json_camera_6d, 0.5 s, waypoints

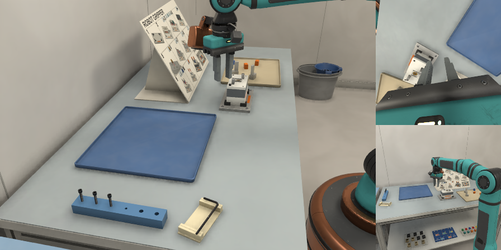R 104 -148 1022, 4 88 47, -86 27 -44, 30. Camera 495, -2 -87 -48
{"arm": {"position": [0.104, -0.148, 1.022], "rotation": [0.513, 0.389, -0.765, -0.858, 0.269, -0.438], "gripper": 0.030}}

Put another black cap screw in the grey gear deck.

{"arm": {"position": [0.024, -0.078, 0.902], "rotation": [0.995, -0.097, -0.019, 0.031, 0.491, -0.871], "gripper": 0.030}}
